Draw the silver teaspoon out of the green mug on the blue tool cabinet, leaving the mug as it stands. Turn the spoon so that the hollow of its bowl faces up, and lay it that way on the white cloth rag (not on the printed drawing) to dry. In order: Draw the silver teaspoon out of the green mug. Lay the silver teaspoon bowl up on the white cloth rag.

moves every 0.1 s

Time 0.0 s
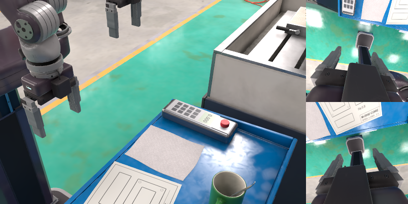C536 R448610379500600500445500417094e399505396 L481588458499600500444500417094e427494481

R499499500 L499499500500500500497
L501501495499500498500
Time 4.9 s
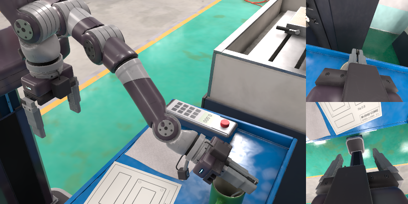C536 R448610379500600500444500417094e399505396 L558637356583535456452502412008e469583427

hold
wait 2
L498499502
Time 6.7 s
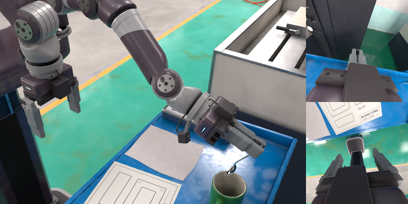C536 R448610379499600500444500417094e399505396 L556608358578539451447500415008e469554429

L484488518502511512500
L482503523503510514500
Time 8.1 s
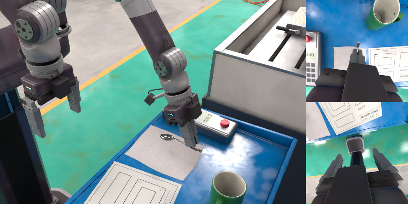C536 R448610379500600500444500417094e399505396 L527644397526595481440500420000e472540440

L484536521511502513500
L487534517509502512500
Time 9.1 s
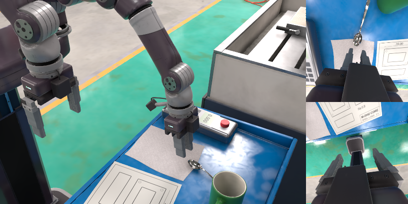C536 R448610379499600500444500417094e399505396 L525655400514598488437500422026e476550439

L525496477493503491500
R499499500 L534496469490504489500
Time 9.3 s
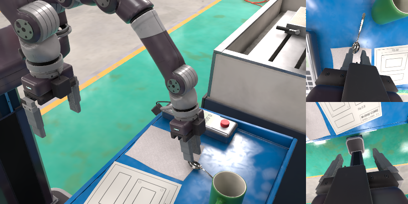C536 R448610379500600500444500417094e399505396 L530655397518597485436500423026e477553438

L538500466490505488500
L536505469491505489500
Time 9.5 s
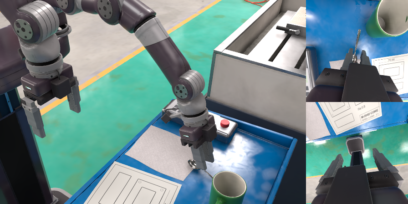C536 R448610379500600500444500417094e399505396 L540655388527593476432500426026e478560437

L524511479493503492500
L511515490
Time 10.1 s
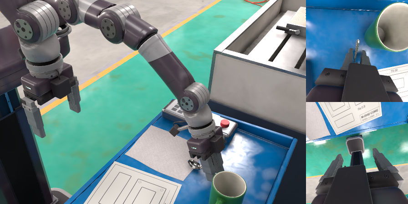C536 R448610379499600500444500417094e399505396 L545661383531591471431500427026e479573437

hold
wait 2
L499498500
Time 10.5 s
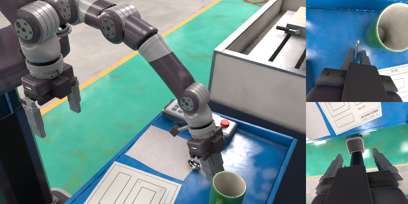C536 R448610379499600500444500417094e399505396 L545661383531591471431500427026e479573437

hold
L499499500
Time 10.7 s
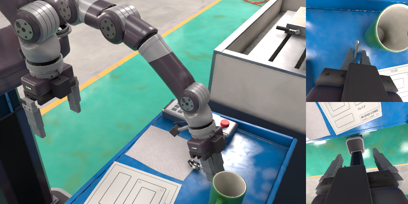C536 R448610379499600500444500417094e399505396 L545660383531591471431500427026e479573437

hold
hold
L499499501
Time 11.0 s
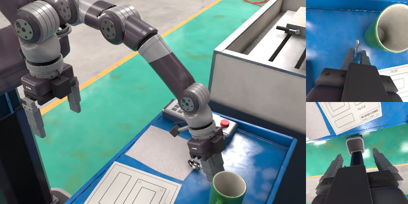C536 R448610379499600500444500417094e399505396 L545661383531591471431500427026e479573437

L499501502
L499502502500499500500
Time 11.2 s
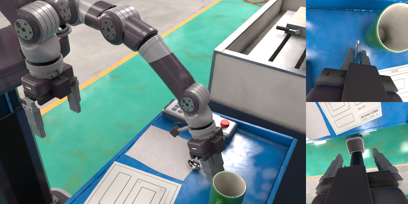C536 R448610379499600500444500417094e399505396 L545661383531591471431500427026e479573437

L499503502
L499503502
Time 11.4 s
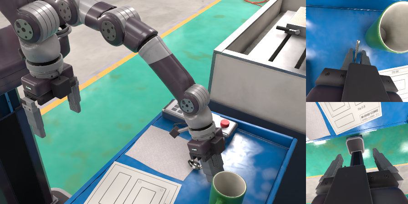C536 R448610379499600500444500417094e399505396 L545662383531591471432500427026e479574437

L499502502
L499502501
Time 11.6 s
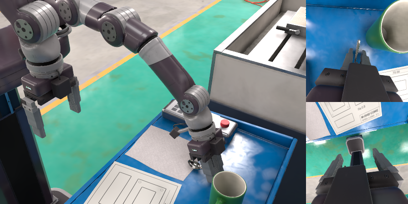C536 R448610379499600500444500417094e399505396 L545663384531591471432500427026e480575437

L499502501
L498502501
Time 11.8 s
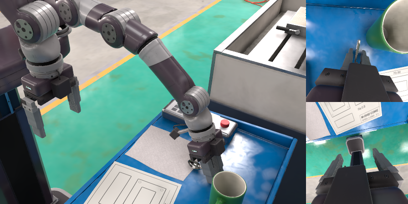C536 R448610379499600500444500417094e399505396 L545663384531591471432500427026e479576437

L498501501
L499501501
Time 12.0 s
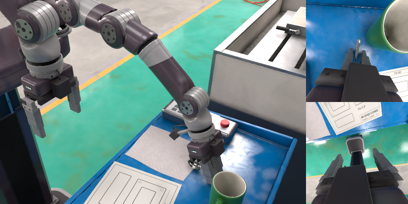C536 R448610379499600500444500417094e399505396 L545664384531591471432500427026e479576437

L499501500
L499502501
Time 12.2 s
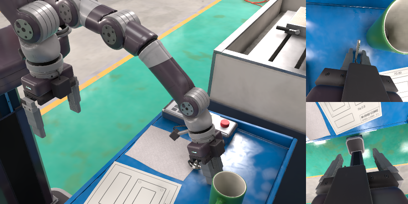C536 R448610379499600500444500417094e399505396 L545664383531591471432500427026e479577437

L498502501
L499499501
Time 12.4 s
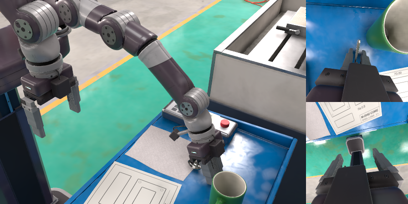C536 R448610379500600500444500417094e399505396 L545664383531590471432500427026e479577437

hold
hold
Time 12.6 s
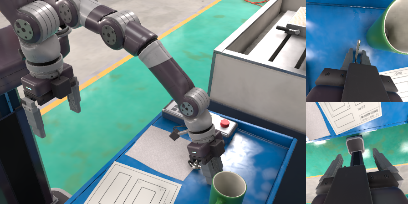C536 R448610379499600500444500417094e399505396 L545664384531591471432500427026e479577437

hold
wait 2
L498498501
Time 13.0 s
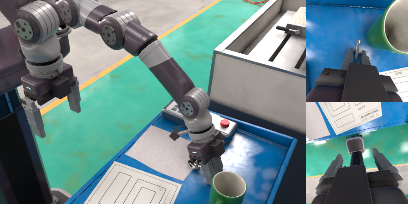C536 R448610379500600500444500417094e399505396 L545664384531591471432500427026e479577437

L498498501500500500474
hold
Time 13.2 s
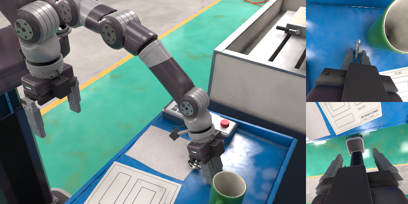C536 R448610379499600500444500417094e399505396 L545664384531591471432500427026e479577437

L499498501
hold
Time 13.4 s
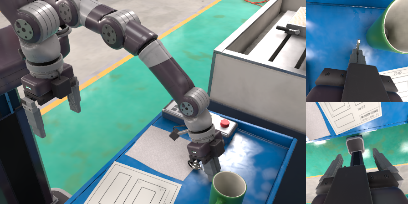C536 R448610379499600500444500417094e399505396 L545664384531591471432500427006e479577437

hold
hold
L498491501
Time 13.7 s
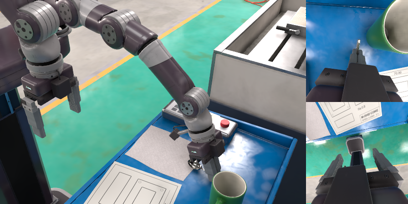C536 R448610379499600500444500417094e399505396 L545664384531591471432500427006e479577437

L495484503
L487479510500499499500
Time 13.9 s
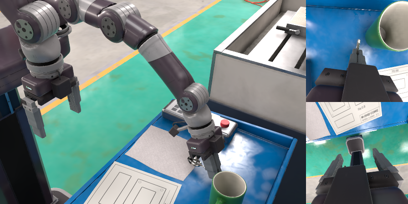C536 R448610379499600500444500417094e399505396 L544660384531590471432500427006e479572437

L477480519499498499500
L469484526499498499500
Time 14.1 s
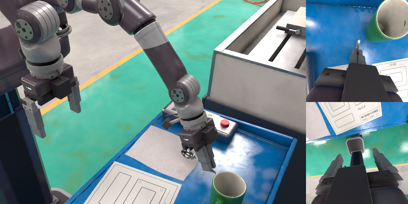C536 R448610379499600500444500417094e399505396 L539656389533589470433500426006e478560438

L465491529499497499500
L468496526499497499500
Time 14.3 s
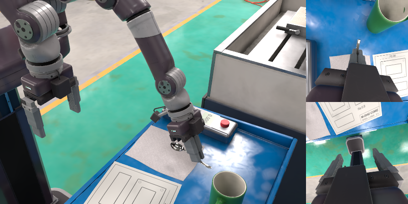C536 R448610379499600500444500417094e399505396 L531654395535589470435500424006e476551439

L473499522499498499500
L476501521499498499500
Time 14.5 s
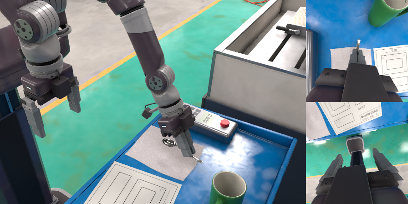C536 R448610379499600500444500417094e399505396 L526654399537588470436501423006e473547441

L474505523498498499500
L473509524498499499500
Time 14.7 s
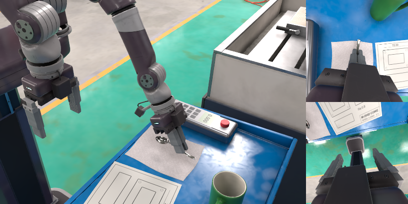C536 R448610378499600500444500417094e399505396 L521655403538587469437500422006e467549446

L477513520499499499500
L485515512
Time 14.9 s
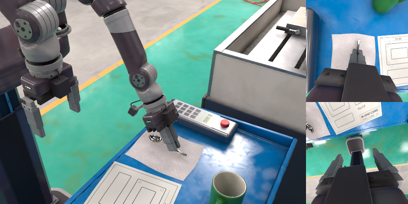C536 R447610379500600500444500417094e399505396 L517658407539587469438500422006e461552451

L494511505
hold
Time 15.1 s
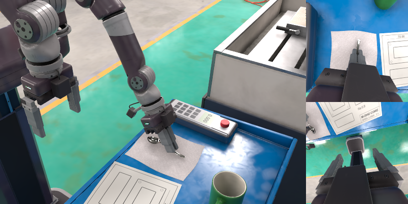C536 R448610379499600500444500417094e399505396 L517660407539587469438500422006e461554451

hold
L498499501
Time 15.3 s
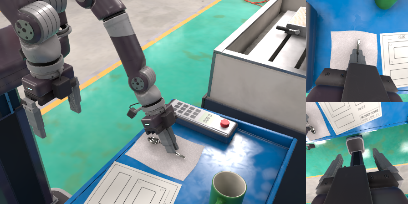C536 R448610378499600500444500417094e399505396 L517660407539587469438500422006e461555451

hold
hold
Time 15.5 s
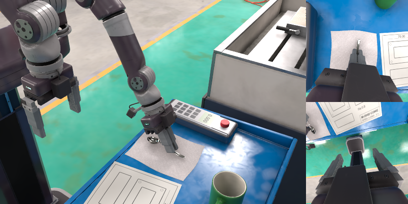C536 R448610379500600500444500417094e399505396 L516660408539587469438500422006e460554451

L499502501
L499505501
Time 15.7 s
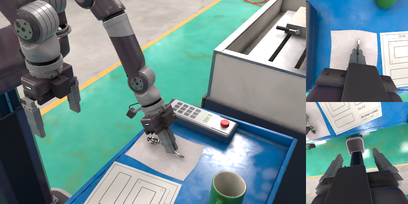C536 R448610379500600500444500417094e399505396 L516661408539587469438500422006e460555451

L499505500
L499504500
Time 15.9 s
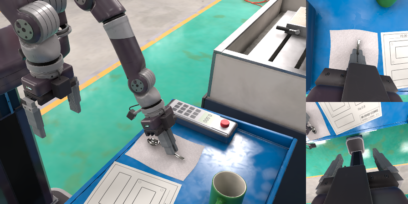C536 R448610379499600500444500417094e399505396 L516662407539587469438500422006e460556451

L499502501
L499500501500500500522
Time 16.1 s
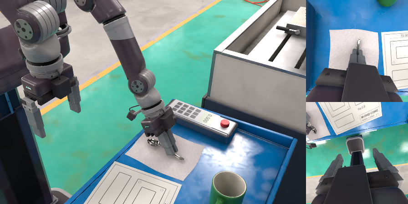C536 R448610379500600500444500417094e399505396 L516663408539587469438500422006e461557451

hold
L499498500500500500539
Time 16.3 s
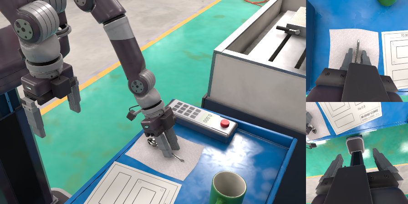C536 R448610379500600500444500417094e399505396 L516663408538587470438500422042e461557451

L500490500
L499481501500500500520
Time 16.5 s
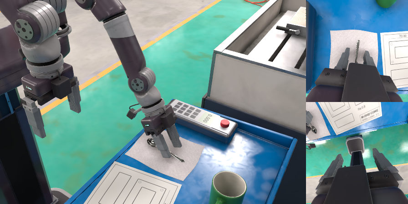C536 R448610379499600500444500417094e399505396 L516661408538587470438500422045e461555451

L497470503
L494461504500500500520
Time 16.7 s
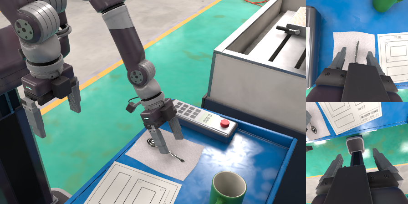C536 R448610379499600500444500417094e399505396 L516656408538587470438500422065e460550452

L489457508
L485459512500500500509
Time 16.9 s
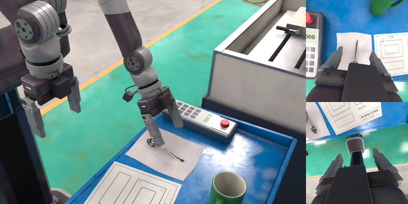C536 R448610379499600500444500417094e399505396 L513644410539587469438500422094e458541453

L485469512
L488480510
